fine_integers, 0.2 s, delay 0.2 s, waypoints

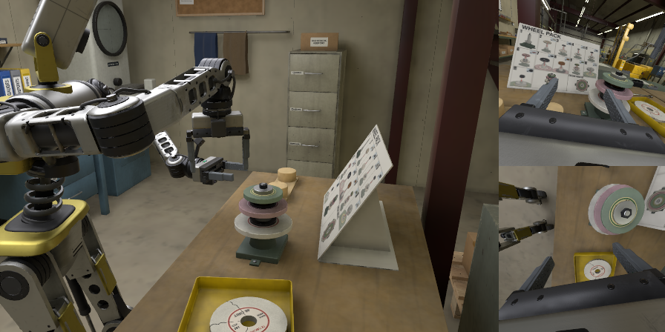R 451 -84 255, 1 0 -100, 99 14 1, 110. L 481 138 158, 91 -41 5, -41 -91 0, 86. Base. Camera 530 -949 544, -1 95 -32, 100 1 -1
45062,-8448,25456,20536,23654,138,11000,48090,13774,15823,19398,-4098,20303,8557,0,0,0

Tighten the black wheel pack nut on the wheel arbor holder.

41852,-10164,25904,20606,23712,8,11000,48069,13783,15805,19382,-4042,20389,8557,31,15,5
